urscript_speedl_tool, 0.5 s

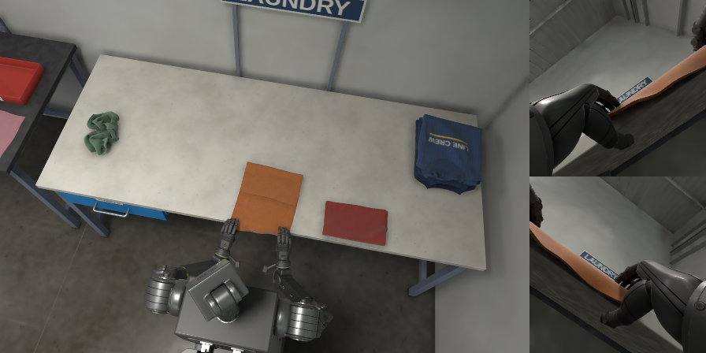R 104 1685 579, 1 17 98, 0 -98 17, 54, tips 12 6 104, 18 73 105, 3 73 105, -11 73 102, -22 71 93. L -89 1686 614, 35 17 92, -6 98 -16, 50, tips 13 -9 104, 18 -71 105, 3 -73 105, -10 -71 102, -23 -72 92. Base. Camera 2467, 2 89 45, 100 -2 0

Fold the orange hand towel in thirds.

speedl(in_tool([0.001, 0.012, -0.016, 0.00, 0.00, 0.00]), a=5) # right
rq_move(122) # right
set_thumb([0.000, 0.011, 0.000]) # right
set_index([0.000, -0.011, 0.000]) # right
set_middle([0.000, -0.012, 0.000]) # right
set_ring([0.000, -0.011, 0.000]) # right
set_little([-0.001, -0.005, 0.001]) # right
speedl(in_tool([0.002, -0.012, -0.016, 0.00, 0.00, 0.00]), a=5) # left
rq_move(137) # left
set_thumb([0.000, -0.021, -0.001]) # left
set_index([0.000, 0.014, 0.000]) # left
set_middle([0.000, 0.010, 0.000]) # left
set_ring([0.000, 0.012, 0.000]) # left
set_little([0.000, 0.012, 0.000]) # left
set_base([0.000, 0.000, 0.000])
